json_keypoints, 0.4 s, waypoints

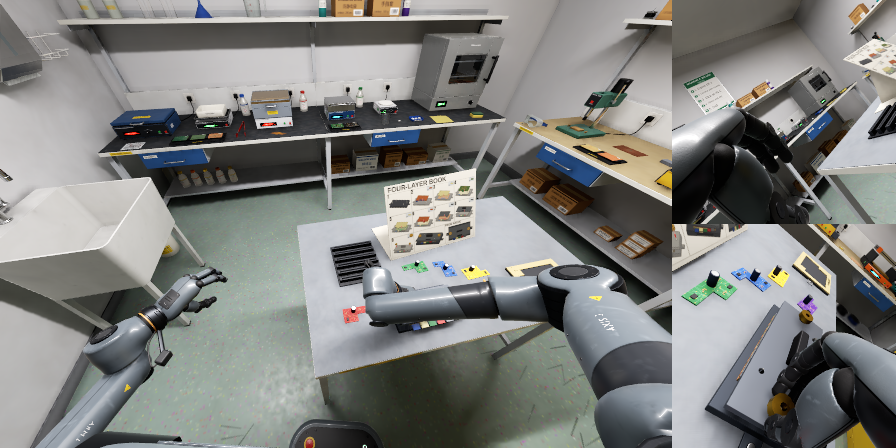R 469 -185 55, 0 0 -100, 19 -98 0, 18, tips 17 29 123, 25 65 125, 6 63 124, -14 42 56. L 438 361 171, 58 -27 -77, -69 32 -64, 46, tips 17 -15 123, 26 -78 125, 6 -78 125, -13 -40 67. Base. Head 3 45. Camera 132 4 751, 71 3 -70, 5 -100 0
{"right": {"points": [468.4, -185.0, 174.6, 465.2, -166.1, 54.7, 472.3, -203.4, 54.6], "thumb": [17.4, 29.3, 123.3], "index": [25.1, 64.5, 124.8], "middle": [5.6, 63.1, 124.1], "ring": [-13.5, 42.5, 56.4]}, "left": {"points": [368.1, 393.0, 263.0, 415.2, 371.4, 149.8, 461.2, 350.1, 192.4], "thumb": [16.9, -15.2, 123.4], "index": [26.4, -78.1, 125.1], "middle": [5.6, -77.7, 124.7], "ring": [-13.1, -40.3, 66.7]}, "base": [0.0, 0.0, 0.000], "head": [0.047, 0.779]}

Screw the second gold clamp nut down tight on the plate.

{"right": {"points": [470.1, -185.7, 174.5, 455.6, -169.0, 54.5, 484.9, -201.2, 54.4], "thumb": [17.8, 26.1, 123.5], "index": [25.2, 67.6, 124.9], "middle": [5.6, 66.0, 124.3], "ring": [-13.4, 42.5, 56.3]}, "left": {"points": [368.1, 393.6, 263.3, 415.2, 372.1, 150.1, 461.3, 350.7, 192.8], "thumb": [17.0, -15.3, 123.5], "index": [26.1, -78.3, 125.1], "middle": [5.6, -77.8, 124.7], "ring": [-13.4, -40.8, 66.3]}, "head": [0.045, 0.779]}
